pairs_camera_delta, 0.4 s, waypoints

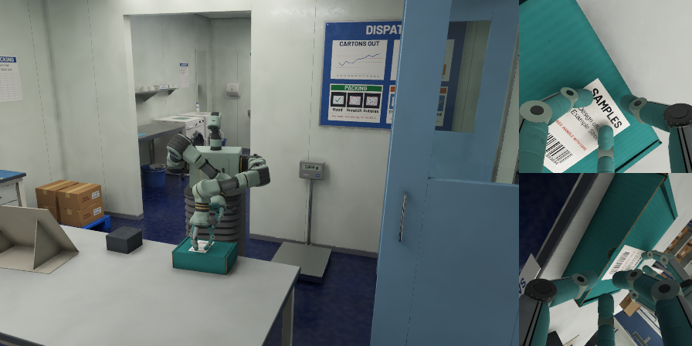R -220 243 1771, -17 83 -53, -13 -55 -83, 19, tips 0 -18 146, 15 8 146, -15 9 146. L -255 309 1619, -9 100 1, -25 -2 -97, 37, tips 0 26 146, 27 -8 147, -22 -12 146. Base. Camera 1619, 1 -97 -26

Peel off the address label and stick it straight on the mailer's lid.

R: position x=+0 y=+1 z=+0 grip=+2 thumb thumb_x=+0 thumb_y=-1 thumb_z=+0 index index_x=+0 index_y=+0 index_z=+0 middle middle_x=+0 middle_y=+0 middle_z=+0 | L: position x=+2 y=+1 z=+9 rotation rx=+0.4 ry=-0.8 rz=-0.5 grip=+5 thumb thumb_x=+0 thumb_y=+0 thumb_z=+0 index index_x=-2 index_y=-10 index_z=+2 middle middle_x=-2 middle_y=-2 middle_z=+1 | base forward=+0 left=+0 turn_left=+0.0
